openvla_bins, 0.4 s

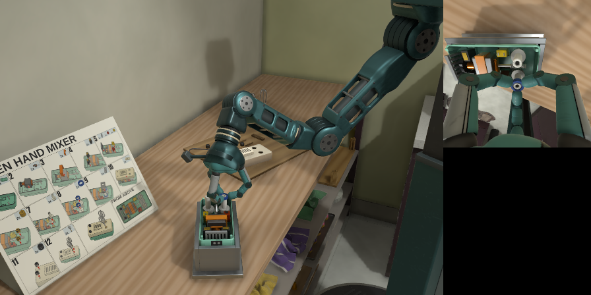R 5 131 1039, -1 91 41, 48 -35 80, 18, tips 0 -17 136, 15 9 136, -15 9 135. Base. Camera 702, -1 -89 -45

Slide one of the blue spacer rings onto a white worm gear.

128 141 134 128 128 128 5 128 128 128 128 128 128 128 128 128 128 128 128
